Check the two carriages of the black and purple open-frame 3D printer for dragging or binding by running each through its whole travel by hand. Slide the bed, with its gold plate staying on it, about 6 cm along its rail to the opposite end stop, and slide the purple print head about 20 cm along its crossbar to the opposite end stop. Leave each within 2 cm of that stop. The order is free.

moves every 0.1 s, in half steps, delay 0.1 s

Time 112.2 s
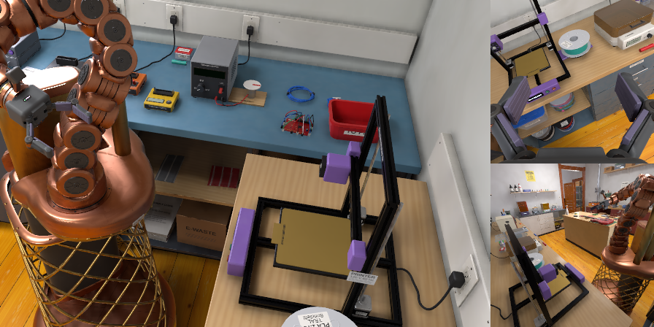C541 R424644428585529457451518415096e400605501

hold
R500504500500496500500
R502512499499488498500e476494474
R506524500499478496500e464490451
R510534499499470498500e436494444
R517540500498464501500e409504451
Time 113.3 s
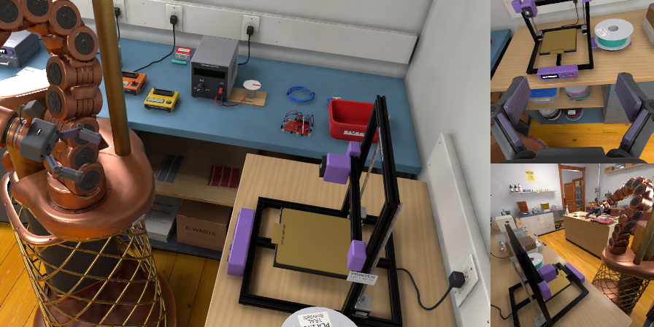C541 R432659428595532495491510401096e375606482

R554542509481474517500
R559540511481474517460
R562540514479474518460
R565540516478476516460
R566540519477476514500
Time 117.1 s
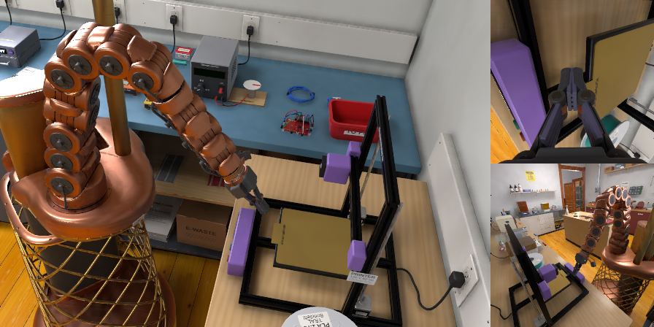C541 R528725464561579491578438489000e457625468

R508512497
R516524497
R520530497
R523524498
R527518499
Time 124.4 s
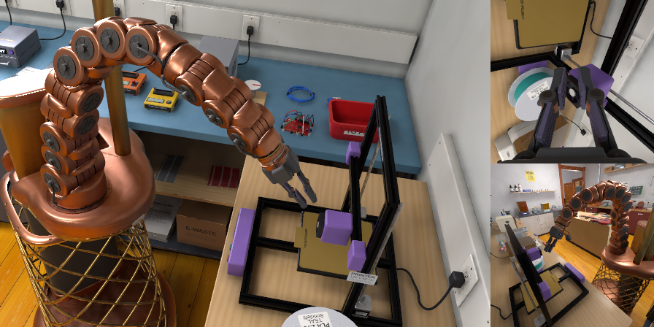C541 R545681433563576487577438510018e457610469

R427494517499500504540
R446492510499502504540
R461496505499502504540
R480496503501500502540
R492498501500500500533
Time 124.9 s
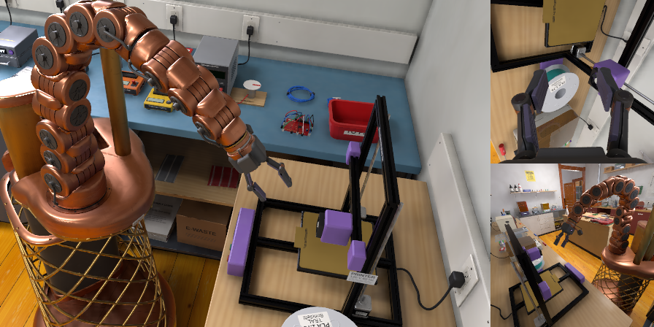C541 R528679437563577487578438510067e441605473

hold
hold
hold
hold
hold
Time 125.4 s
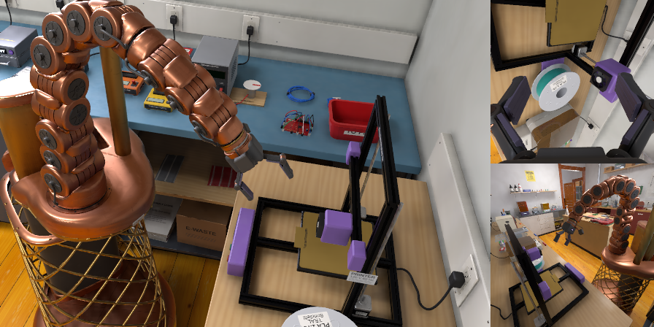C541 R528679437563577487578438510096e441605473

hold
hold
hold
hold
hold
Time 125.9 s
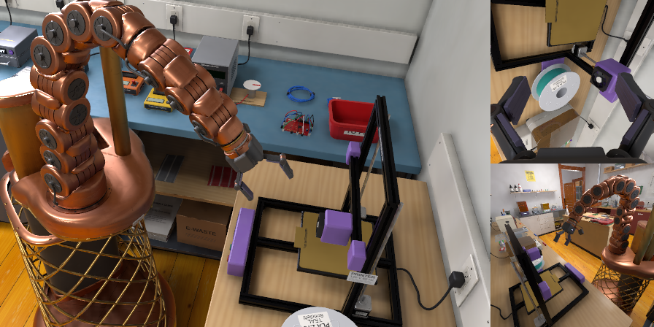C541 R528679437563577487578438510096e441605473

hold
hold
hold
hold
hold
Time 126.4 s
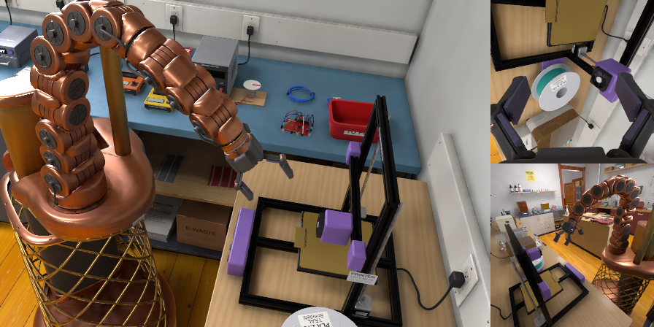C541 R528679437563577487578438510096e441605473

done
